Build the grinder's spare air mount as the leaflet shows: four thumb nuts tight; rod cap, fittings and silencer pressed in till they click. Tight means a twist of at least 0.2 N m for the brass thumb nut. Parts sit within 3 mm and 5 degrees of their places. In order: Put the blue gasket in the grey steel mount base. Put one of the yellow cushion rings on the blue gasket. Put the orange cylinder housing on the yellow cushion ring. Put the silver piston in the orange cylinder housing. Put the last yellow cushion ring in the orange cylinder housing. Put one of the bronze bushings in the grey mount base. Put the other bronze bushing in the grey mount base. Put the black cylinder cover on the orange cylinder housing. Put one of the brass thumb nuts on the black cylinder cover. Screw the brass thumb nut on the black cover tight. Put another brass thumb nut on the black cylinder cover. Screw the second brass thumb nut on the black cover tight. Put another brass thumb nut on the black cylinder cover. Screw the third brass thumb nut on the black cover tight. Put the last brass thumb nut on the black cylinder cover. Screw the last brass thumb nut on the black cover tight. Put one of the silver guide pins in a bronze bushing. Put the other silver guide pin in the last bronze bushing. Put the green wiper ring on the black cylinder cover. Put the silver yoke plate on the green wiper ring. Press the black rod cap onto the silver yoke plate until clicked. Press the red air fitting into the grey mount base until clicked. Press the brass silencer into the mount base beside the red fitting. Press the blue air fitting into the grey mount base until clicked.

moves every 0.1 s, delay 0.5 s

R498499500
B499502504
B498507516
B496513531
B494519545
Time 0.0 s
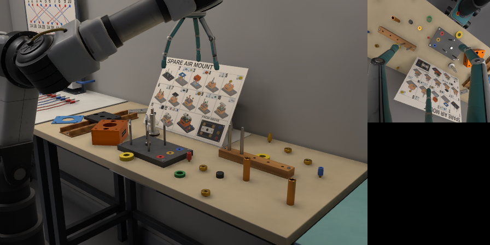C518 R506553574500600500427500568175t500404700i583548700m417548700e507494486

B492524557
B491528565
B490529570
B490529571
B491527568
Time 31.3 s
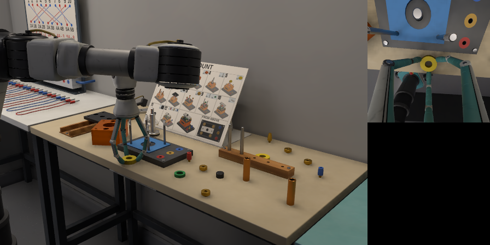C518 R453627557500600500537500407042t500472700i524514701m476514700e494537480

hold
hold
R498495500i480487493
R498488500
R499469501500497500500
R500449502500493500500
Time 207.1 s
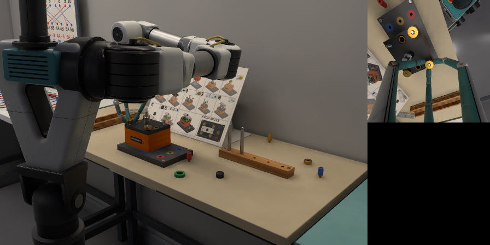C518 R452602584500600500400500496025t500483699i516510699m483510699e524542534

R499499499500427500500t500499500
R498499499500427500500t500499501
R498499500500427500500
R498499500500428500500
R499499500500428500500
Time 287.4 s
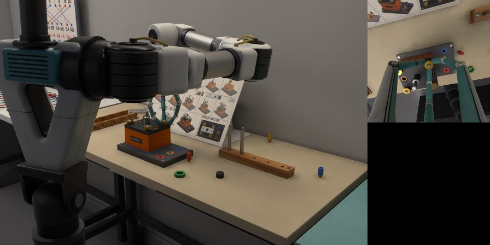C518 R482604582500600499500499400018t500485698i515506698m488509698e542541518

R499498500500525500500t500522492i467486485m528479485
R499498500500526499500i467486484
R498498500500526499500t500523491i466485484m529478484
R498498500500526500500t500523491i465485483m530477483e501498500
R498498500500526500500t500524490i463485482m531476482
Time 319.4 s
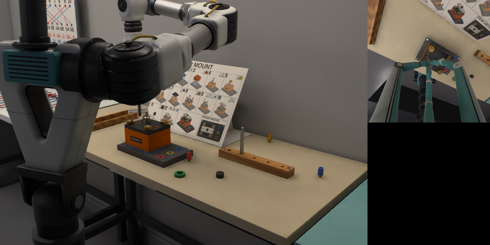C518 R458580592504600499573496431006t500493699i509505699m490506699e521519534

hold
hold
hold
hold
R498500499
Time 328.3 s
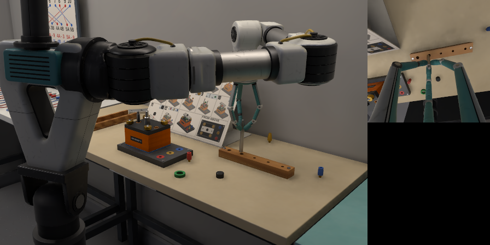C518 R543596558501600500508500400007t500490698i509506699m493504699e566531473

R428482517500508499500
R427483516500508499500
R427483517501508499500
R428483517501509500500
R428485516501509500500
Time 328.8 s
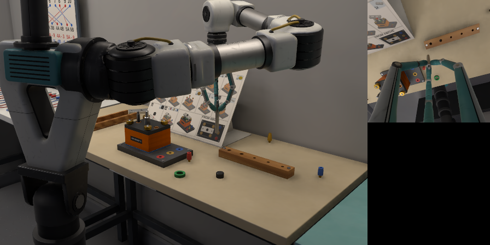C518 R520584564502600500497500400007t500490698i509506699m493504699e561525488

R431493516501509500500
R436503514501509499500
R454509510
R473511505500504500500
R489509501
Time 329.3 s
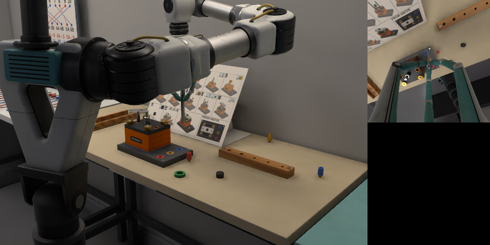C518 R492578571503600500485501401007t500490698i509506699m493504699e549520508

R497507499e501500499
R499504499e503500497
hold
Rt500510497i485490493
hold
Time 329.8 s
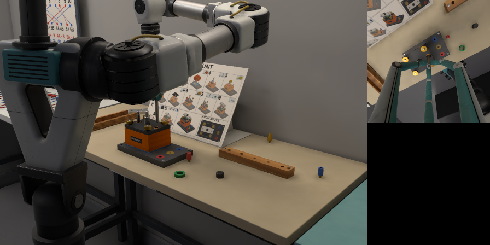C518 R475581575504600500477501403007t500490698i509506699m493504699e540519519

hold
R498499500498500501500
R498500501497500502500
R498503502497500502500
R498506501
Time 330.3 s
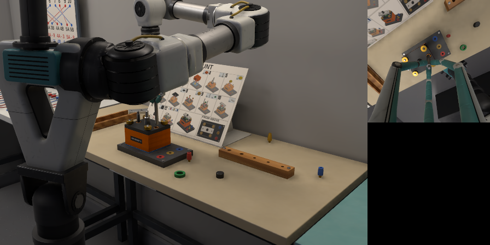C518 R475582575504600500477501403007t500490699i509505699m493504699e540519519

R498509500
R498512499
R499521499
R499530499
R499538500
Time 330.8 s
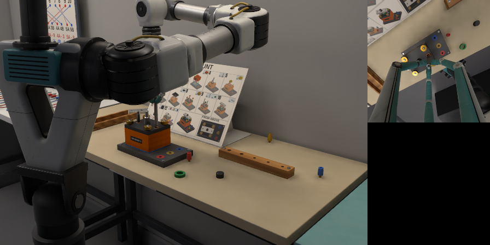C518 R475583575502600498477498403007t500489699i509505699m493504699e540520519

R499539500
R498533499
R498525499
R498515499
hold
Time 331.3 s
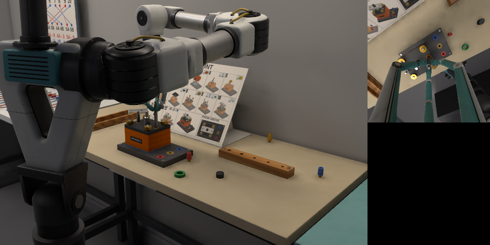C518 R475593575502600497477498403007t500489699i509505699m493504699e540525520

hold
hold
Rt500508497i488493495m511494495
Rt500503499i496498498m504498498
Rt500499500i501500500m499500500
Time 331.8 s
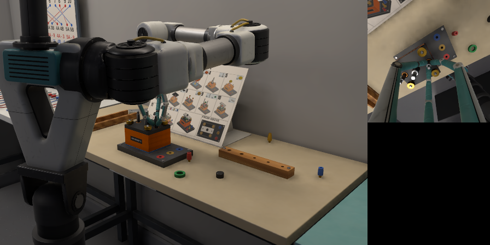C518 R475602575502600497477498403007t500490699i509505699m493504699e541530520

Rt500499500i501500500m499500500
Rt500498500i501501500m498501500
Rt500498500i502501500m498501500
Rt500494500i505503500m494504500
Rt500495500m494504500
Rm495503500
hold
R501496499
R507483495500495500500t500500501
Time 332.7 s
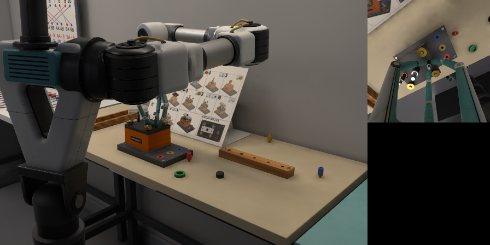C518 R474603575502600497477498403016t500485699i513508699m489506699e541530520

R517471489500490500500t500496501i503501500m497502500
R531477480500486501500t500491500i508504500m492504500
R544495471501485501500t500489500i510505500m490505500
R550512462500485501500i507504500
R549521455501485500500
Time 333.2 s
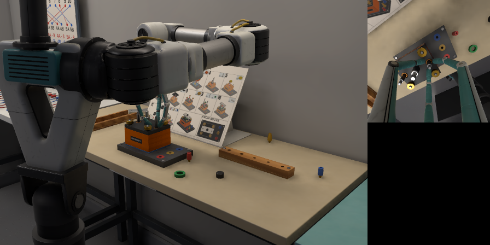C518 R475602575502600497478498403024t500482699i516510699m484509699e541530519

R538524447500484500500m499501500
R525525440500484500500e531511440
R510524434500484500500
R498525432500485500500
R491530437500485500500
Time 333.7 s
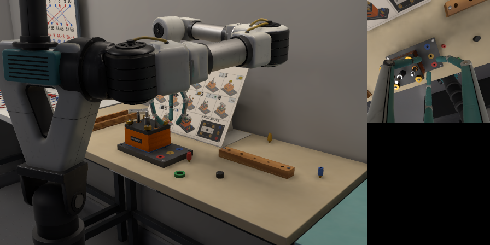C518 R491600564501600499497499400047t500470700i526515699m474515699e554531503

R490535445500485500500
R492530463500489501500
R495521479
hold
R498504497500499500500
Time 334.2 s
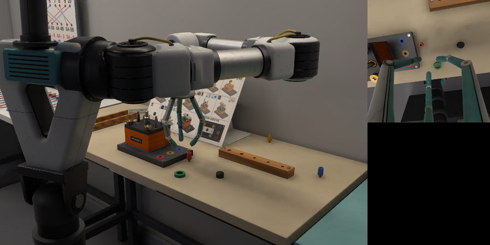C518 R497610539501600500519500402048t500470700i526515699m474515699e564535483

hold
hold
hold
R499514500
R499527500
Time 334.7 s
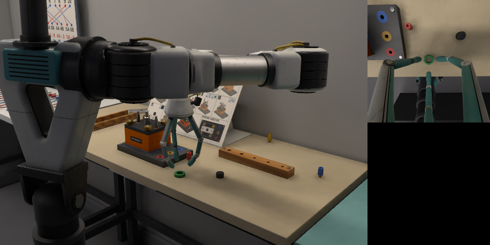C518 R495619530500600500528500404048t500470700i526515699m474515699e565539477

R499528500
R499519500t500503500i498499500m502499500
R499509500t500509500i493496500m507496500
Rt500512500i490494500m510494500
Rt500511500i490494500m510494500
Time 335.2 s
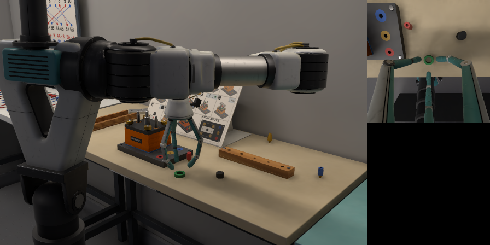C518 R495622530500600500528500404048t500470700i526515699m474515699e565541477

Rt500506500i496498500m504497500
Rt500505498i494497498m506496498
Rt500510496i487493495m513493495
Rt500514494i482489492m518489492
Rm518490493
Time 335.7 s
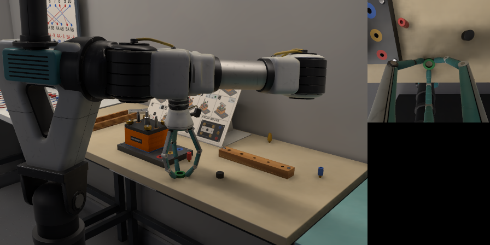C518 R495627530500600500528500404029t500480700i519511700m481511700e565543477

hold
Rt500513496m517490494
hold
R499495500
R498488500e501493498
R496471504e501486501
R493454509e499478508
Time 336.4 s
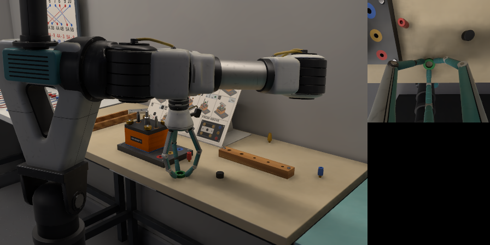C518 R495628530500600500528500404027t500482699i518511699m483511699e565543477

R488444519
R482443530
R476450540499500500500
R472457548
R470463553
R468465555
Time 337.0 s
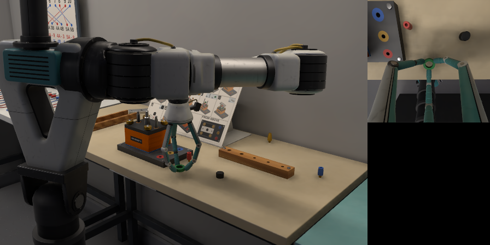C518 R494619532500600501528501404027t500482699i518511699m483511699e564538480

R468467555
R467467556
R468468555e464481544
R468470556
R468478555
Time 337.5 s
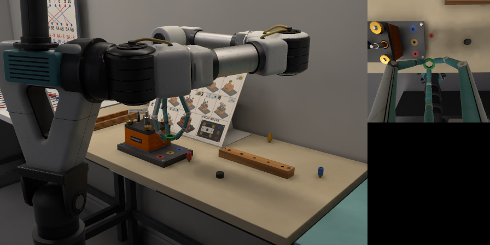C518 R485601549500600500528500404027t500482699i518511699m483511699e556530500

R470488551
R478498537
R487505520
R495507507
R498506501
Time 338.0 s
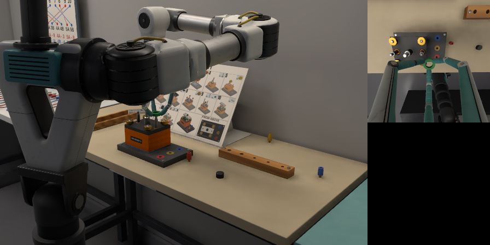C518 R473588571500600499528499404027t500482699i518511699m483511699e540523519

R499504500
hold
hold
hold
hold
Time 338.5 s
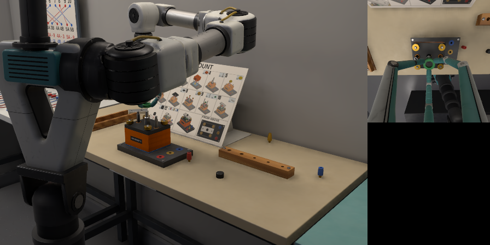C518 R467588583500600499528499404027t500482699i518511699m483511699e534524526

R499506500
R499512500
R499518500499500499500
R499519500
R498518500t500512497m517489494
R498517499
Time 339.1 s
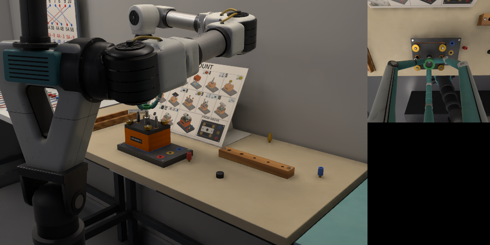C518 R467589583500600500528500404027t500482699i518511699m483511699e534524526

R498518499
R498519499
R499518500
R499514500
R499509500
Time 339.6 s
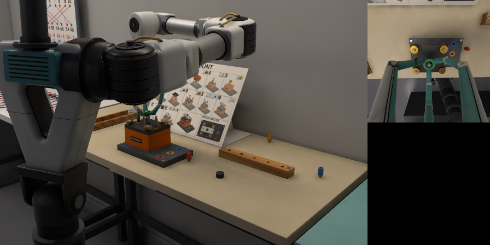C518 R467596583501600499528499404027t500481699i518510699m482510699e533528526

hold
hold
hold
Rt500506498i492494497m509495497
Rt500500501i500500501m500500501
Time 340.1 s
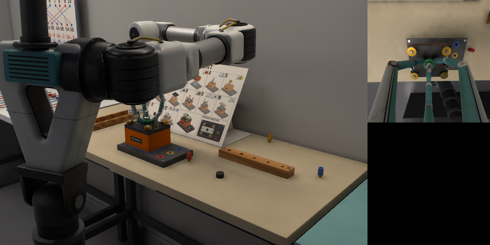C518 R467603583501600499528499404027t500481699i518510699m482510699e534531527

Rt500499500i501500500m499500500
Rt500498500i501501500m498501500
Rt500497499i501501499
Rt500497500i502501500m497501500
Rt500492500i506503500m494503500
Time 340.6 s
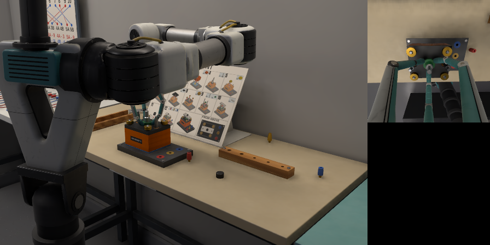C518 R467604583501600499528499404029t500481699i519511699m482511699e534531527

Rt500491501i506503501m493504501
Rt500491501i506504501m493504501
Ri505503501
R499490499t500496501i504502500m496502501
R499472499t500501500i497498500m502499500
R498453499t500509498i488493497m511494497
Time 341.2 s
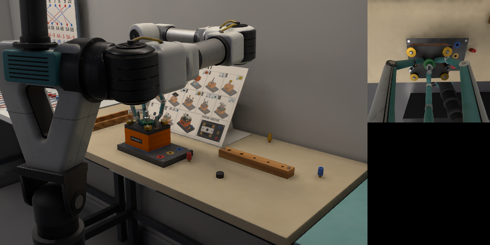C518 R467604583501600499528499404039t500475699i523513699m478513699e534531527

R498441499t500515496i482489495m518490495
R498447499t500500501i502501501m498501501
R498465499t500494502
R499483499499500500500
hold
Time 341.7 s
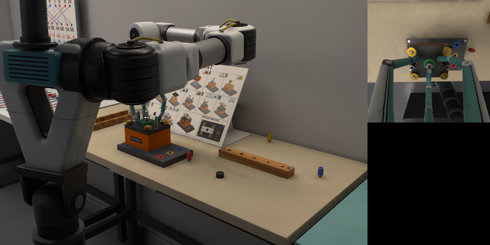C518 R467600583501600499528499404047t500470699i526515699m474515700e534528526

hold
hold
hold
hold
R499499499
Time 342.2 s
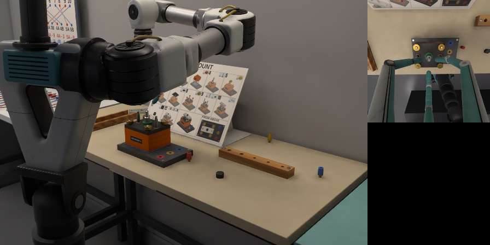C518 R467584583501600499528499404043t500472699i524514700m476514700e533522526

R499499498 B501501500
R500499498 B501502501
R501499498 B501502501
R501499497 B501503501
R502499496 B501503500
R503499495 B502503500
R503499494 B502504501
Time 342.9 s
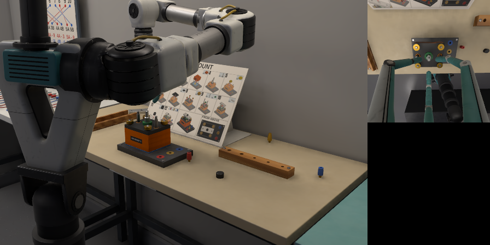C518 R467584583500600499528498404044t500472699i525514700m475514700e532522527

R504499494 B502504502
R504499494 B502505502
R505499493 B503505501
R506499493500501500500 B503506501
R506499492 B503506502
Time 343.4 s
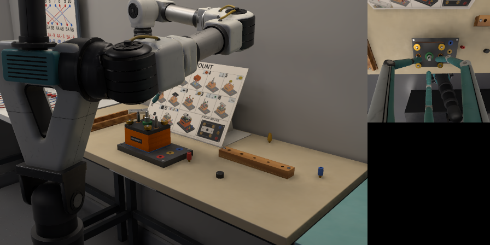C518 R466584584500600499528499404044t500472699i525514700m475514700e533522527

R507499491 B503506502
R507499491 B504507502
R508499490 B504508502
R508499490 B504508502
R508499489500501500500 B504508502
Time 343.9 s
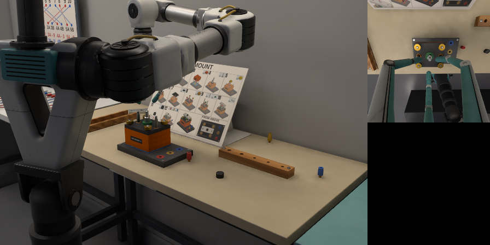C518 R466584584500600499528499404044t500472699i525514700m475514700e533522528

R509499488 B504508502
R510499488e512499487 B505509502
R511499488 B505510502
R511499488 B505510503
R511499487500501499500 B505510503
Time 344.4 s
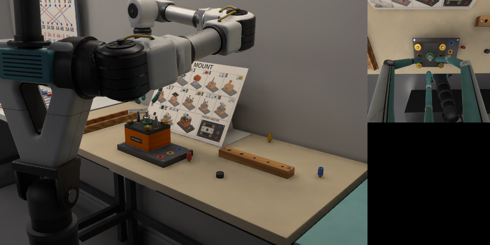C518 R466584584500600499529499404044t500472699i525514700m475514700e533522529

R512499486 B505510503
R513499486 B506511503
R513499485500501500500 B506511503
R513499485 B506512503
R513499484 B506512503
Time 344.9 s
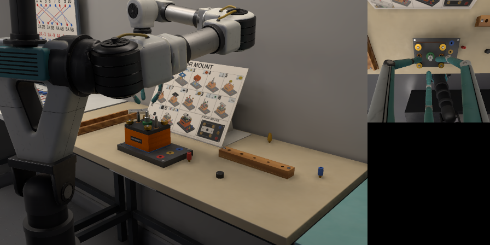C518 R465584584500600499529499404044t500472699i525514700m475514700e533522529

R514498484499501500500 B506512503
R514499484 B506512503
R515499483 B507513504
R515499483500501500500 B507513504
R515499483 B507513503
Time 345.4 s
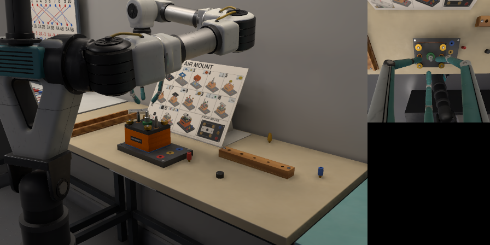C518 R465584585500600499529499404044t500472699i525514700m475514700e533523530

R516499482500501500500 B507514503
R517499481500501500500 B507514504
R516499482 B507514504
R517499481500501499500 B507514504
R517499481 B507515504
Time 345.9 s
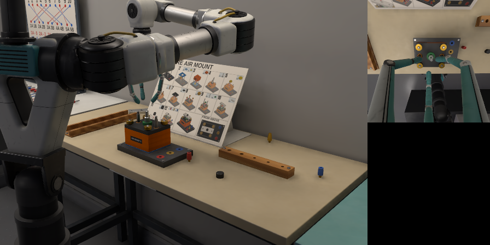C518 R465584585500600499529499404044t500472699i525514700m475514700e532524530

R517499481500501500500 B508515504
R517498481500502500500 B508515504
R518499480e513501470 B508515504
R519499480 B507515504
R518499480499501500500 B508515504
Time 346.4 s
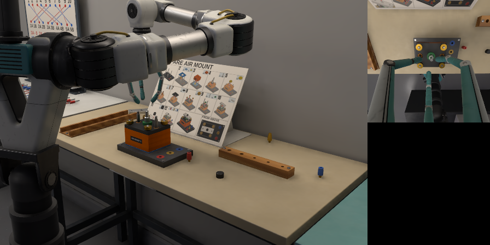C518 R465584585500600499529499404044t500472699i525514700m475514700e531525529

R518499480 B508515504
R519499480 B508516504
R518498479500501499500 B508516504
R518498479 B508516504
R518499480500502499500 B508516504
